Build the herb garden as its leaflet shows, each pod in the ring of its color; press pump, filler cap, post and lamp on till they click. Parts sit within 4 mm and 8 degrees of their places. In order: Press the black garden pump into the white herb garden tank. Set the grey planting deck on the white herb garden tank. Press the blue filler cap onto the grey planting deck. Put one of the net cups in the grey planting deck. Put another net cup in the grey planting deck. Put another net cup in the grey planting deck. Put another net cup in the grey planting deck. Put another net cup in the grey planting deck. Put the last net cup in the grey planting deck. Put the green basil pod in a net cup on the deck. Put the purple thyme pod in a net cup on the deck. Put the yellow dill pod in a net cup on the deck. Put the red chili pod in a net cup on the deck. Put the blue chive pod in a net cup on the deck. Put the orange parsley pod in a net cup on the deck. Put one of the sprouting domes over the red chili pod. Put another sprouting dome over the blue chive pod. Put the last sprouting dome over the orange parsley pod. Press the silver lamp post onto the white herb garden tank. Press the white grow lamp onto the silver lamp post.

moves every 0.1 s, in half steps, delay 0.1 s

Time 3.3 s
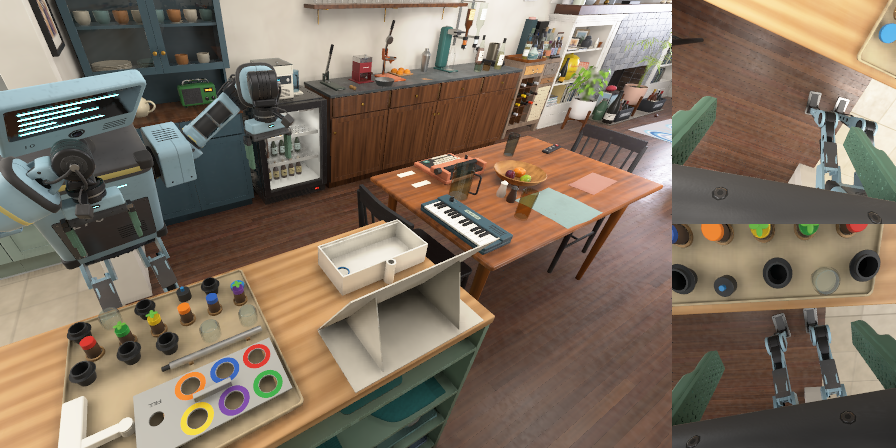C536 R370628405500600500423500436110e310604369 L456608479500600500423500436110e424574545

hold
R500492500 L500492500
R498476501499500498500e507494505 L498476501499500498500e493476503
R499456503e504478509 L497456504e489454505
R499446503497500499500e500456513 L497446504497500499500e488442503
R498450501e495454513 L498450501e488444499
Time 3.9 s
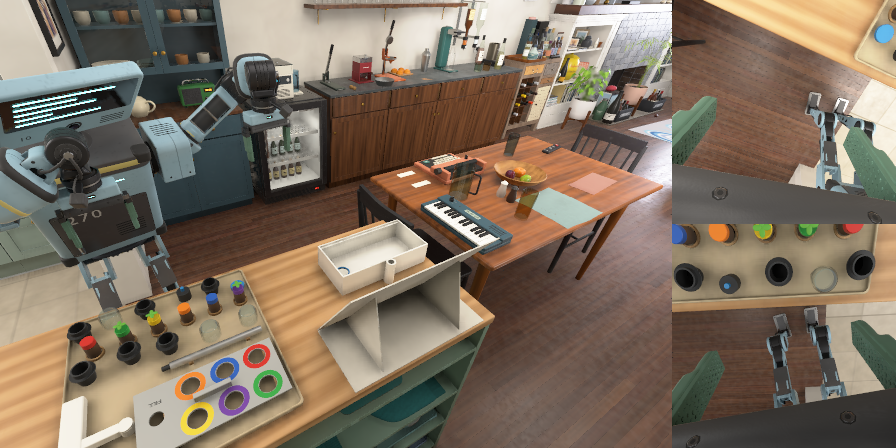C536 R370621406501600499423500436110e310602370 L456601479501600499423500436110e422569545

R500458500e494460512 L500456500e492448497
R501472497503500501500e490466511 L503472496503500501500e496454495
R503492496e490482507 L504492494e500466496
R503506496 L505506496
R502508499501500502500 L502508499501500502500
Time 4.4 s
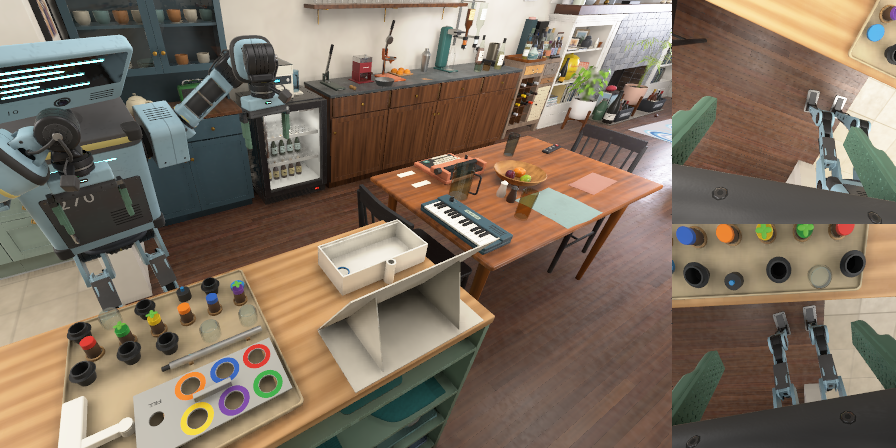C536 R370613406500600499423500436110e308591374 L456593478500600500423500436110e421556545

R500500500
hold
hold
B500501500
B501503501
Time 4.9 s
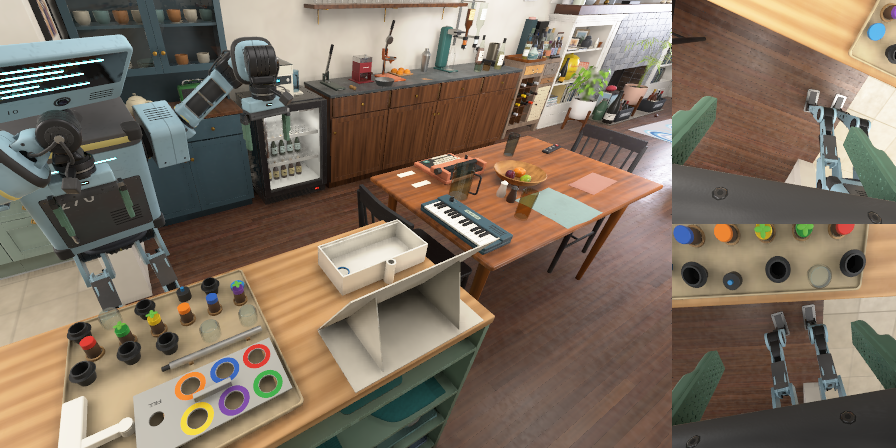C536 R370614405500600500423499436110e309592374 L456594478500600500423500436110e421556544

B503505502
B504508502
B505510502
B505513503
B506515504
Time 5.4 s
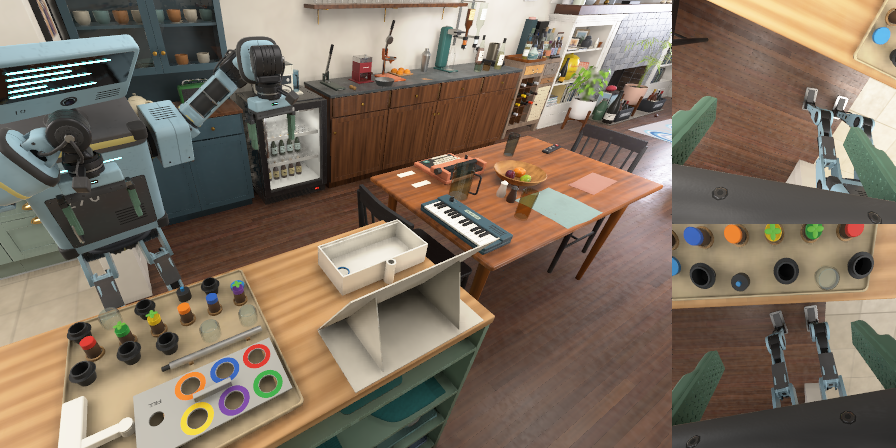C536 R375614407500600500424499436110e313592375 L460594480500600500424500435110e424556546

B508518505
B509520505
B510522506
B511524506
B511526507
